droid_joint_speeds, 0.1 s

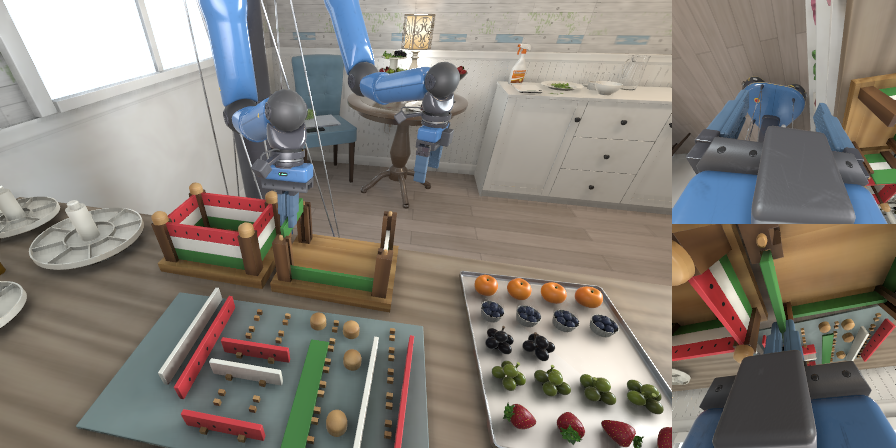R joints 25 -8 120 -8 -104 -138, 362 -384 150, 7 -19 -98, 94 34 0, 7. L joints -27 26 80 0 -106 27, 532 -14 164, 0 0 -100, 0 -100 0, 94. Torso joints 804. Base. Camera 768 -806 539, -46 68 -57, 83 55 -1

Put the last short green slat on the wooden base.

[0.00, -0.06, -0.32, 0.01, 0.38, 0.06, 1.00, 0.00, 0.00, -0.01, 0.00, 0.00, 0.00, 0.00, 0.000, 0.000, 0.000, 0.00]
